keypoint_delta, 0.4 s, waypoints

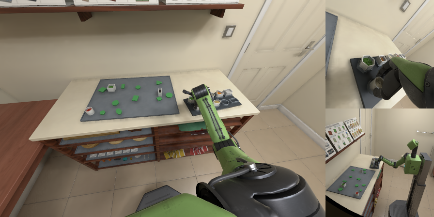R 237 542 511, 1 100 0, 60 0 80, 27, tips 15 24 124, 24 67 126, 6 67 125, -10 43 56. Base. Head -18 48. Camera 592, 0 74 67, 100 0 0

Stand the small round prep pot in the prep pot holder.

R499503500510500512492500488t502515496i499493498m499493497r500500500 E501500
